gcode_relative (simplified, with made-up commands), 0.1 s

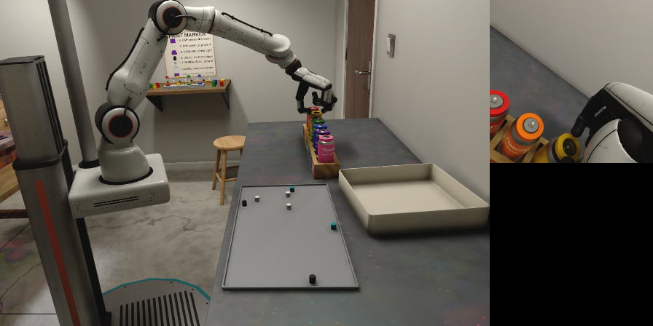R 783 97 138, 3 -1 -100, 94 -34 4, 19, tips 24 38 155, 24 94 156, 9 63 96, -14 59 85, -31 57 77. Base. Camera 142 -1244 517, 23 90 -36, 96 -27 -6

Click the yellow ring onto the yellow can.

G91 G1 X-0.1 Y-0.2 Z-2.8 A0.0 B0.0 C0.0 S4.4
